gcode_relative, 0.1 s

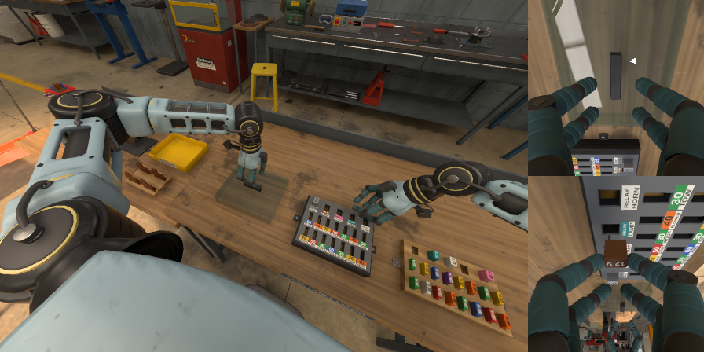R 470 -103 119, -3 45 -89, -100 -7 0, 19, tips 19 -18 131, 19 18 131, -19 12 129, -19 -13 129. L 424 241 113, 0 0 -100, 100 6 0, 38, tips 19 27 131, 19 -27 131, -19 -27 131, -19 27 131. Base. Camera 120 36 586, 54 29 -79, 47 -88 0

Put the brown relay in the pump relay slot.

T1 G91 G1 X0.6 Y21.5 Z-2.2 A0.0 B0.0 C0.0 S4.2
T2 G91 G1 X0.0 Y0.0 Z0.0 A0.0 B0.0 C0.0 S37.9
